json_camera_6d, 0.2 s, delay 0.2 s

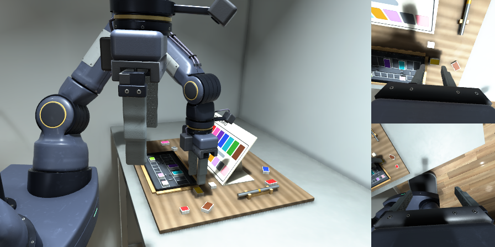R -51 12 338, -4 95 31, 1 31 -95, 110. L 29 132 694, -4 95 31, 39 30 -87, 41. Base. Camera 406, 4 -95 -31
{"right": {"position": [-0.051, 0.012, 0.338], "rotation": [0.999, 0.034, 0.018, 0.006, 0.311, -0.950], "gripper": 0.110}, "left": {"position": [0.029, 0.132, 0.694], "rotation": [0.919, -0.087, 0.385, 0.393, 0.301, -0.869], "gripper": 0.041}, "base": [0.000, 0.000, 0.000]}

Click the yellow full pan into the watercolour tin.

{"right": {"position": [-0.051, 0.012, 0.338], "rotation": [0.999, 0.034, 0.018, 0.006, 0.310, -0.951], "gripper": 0.110}, "left": {"position": [0.036, 0.146, 0.696], "rotation": [0.938, -0.070, 0.340, 0.344, 0.305, -0.888], "gripper": 0.041}, "base": [0.000, 0.000, 0.000]}
